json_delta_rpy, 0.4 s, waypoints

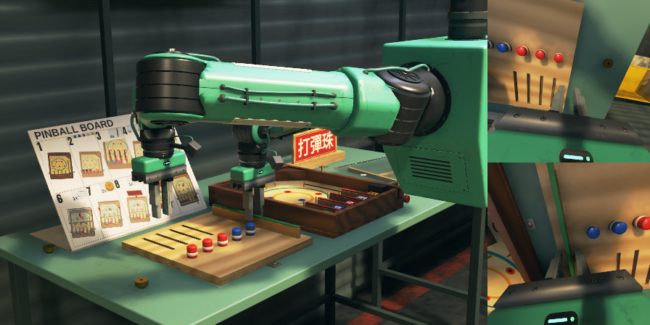R 508 128 25, 0 0 -100, 1 100 0, 25. L 527 399 97, 0 0 -100, 2 100 0, 18. Base. Camera -506 1270 519, 66 -72 -23, -74 -67 -2

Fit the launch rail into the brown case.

{"right": {"position": {"x": 0.2, "y": 0.1, "z": -1.6}, "rotation": {"roll": 0.0, "pitch": -0.1, "yaw": 0.0}, "grip": 0.00}, "left": {"position": {"x": -0.1, "y": -0.2, "z": 0.2}}}
